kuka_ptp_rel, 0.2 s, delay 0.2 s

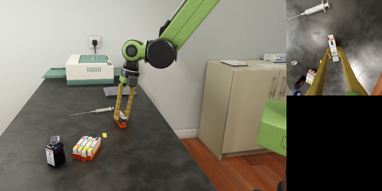R joints 70 36 144 8 80 53, 313 -653 30, 17 -11 -98, -81 55 -20, 18. Torso joints 172. Camera 923 -178 383, -80 -50 -33, -53 85 3

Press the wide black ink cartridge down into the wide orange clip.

PTP_REL {A1 -0.45, A2 0.28, A3 -0.68, A4 -1.48, A5 1.57, A6 0.60}
GRIP(0.0)
